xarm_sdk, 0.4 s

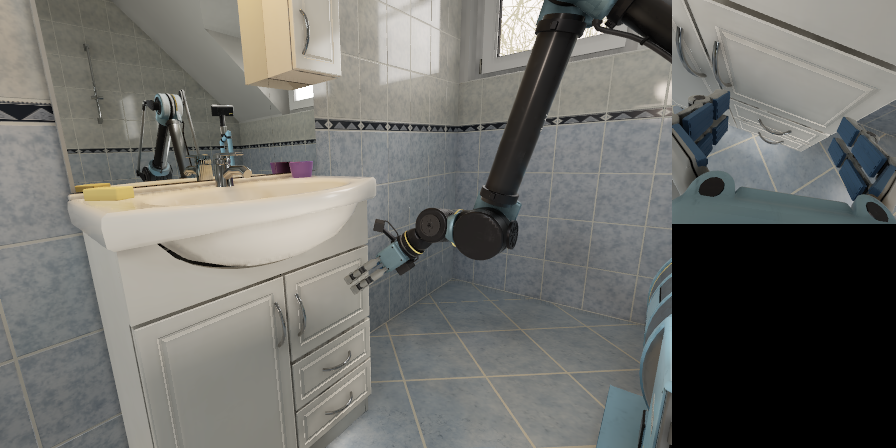R 293 -764 207, 13 -77 -63, -99 -17 0, 120. Camera 914 -237 532, -69 -69 -21, -70 72 -4
arm.set_servo_cartesian([292.7, -764.4, 207.0, 180.0, -51.0, -80.4])
arm.set_gripper_position(850)

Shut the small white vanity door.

finish()
